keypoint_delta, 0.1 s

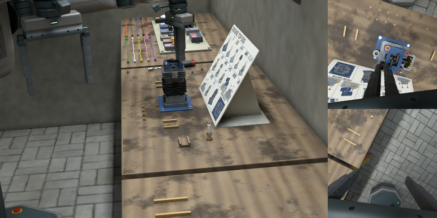R -268 385 1200, 0 100 1, -91 0 -41, 128. L 32 535 1914, 0 100 0, -47 0 88, 9. Base. Camera 734, -2 36 93, 100 6 0

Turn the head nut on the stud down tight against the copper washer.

R500500500 L500500500516500494483500505 B500500500
